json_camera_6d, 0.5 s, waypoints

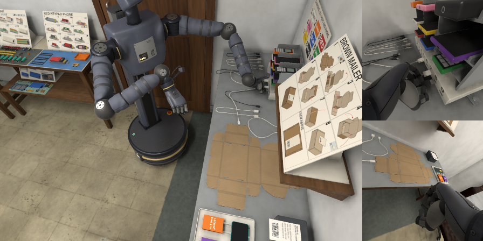R -2 -47 1121, 6 63 77, 60 59 -53, 12, tips 17 28 106, 17 66 108, 6 44 74, -10 40 66, -22 39 60. L 528 -193 1421, 56 62 55, -23 75 -62, 4, tips 18 -33 106, 19 -59 109, 7 -45 62, -10 -43 56, -22 -42 51. Base. Camera 1804, -6 -63 -77
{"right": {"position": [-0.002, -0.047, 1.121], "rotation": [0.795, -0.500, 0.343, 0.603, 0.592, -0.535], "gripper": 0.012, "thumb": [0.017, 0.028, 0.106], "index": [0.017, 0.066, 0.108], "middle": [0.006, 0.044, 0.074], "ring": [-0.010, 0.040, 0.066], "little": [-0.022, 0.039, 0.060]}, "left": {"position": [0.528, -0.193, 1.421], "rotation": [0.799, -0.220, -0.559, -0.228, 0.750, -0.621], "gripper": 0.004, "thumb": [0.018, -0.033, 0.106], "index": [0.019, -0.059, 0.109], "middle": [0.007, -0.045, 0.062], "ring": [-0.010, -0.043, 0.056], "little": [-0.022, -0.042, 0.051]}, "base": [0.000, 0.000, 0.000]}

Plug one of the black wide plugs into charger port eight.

{"right": {"position": [-0.002, -0.046, 1.121], "rotation": [0.795, -0.500, 0.343, 0.603, 0.592, -0.535], "gripper": 0.012, "thumb": [0.017, 0.027, 0.106], "index": [0.017, 0.066, 0.108], "middle": [0.006, 0.044, 0.073], "ring": [-0.010, 0.040, 0.066], "little": [-0.021, 0.039, 0.059]}, "left": {"position": [0.531, -0.192, 1.420], "rotation": [0.817, -0.149, -0.558, -0.274, 0.751, -0.601], "gripper": 0.000, "thumb": [0.019, -0.042, 0.102], "index": [0.021, -0.048, 0.103], "middle": [0.007, -0.045, 0.062], "ring": [-0.010, -0.044, 0.056], "little": [-0.022, -0.042, 0.051]}, "base": [0.000, 0.000, 0.000]}
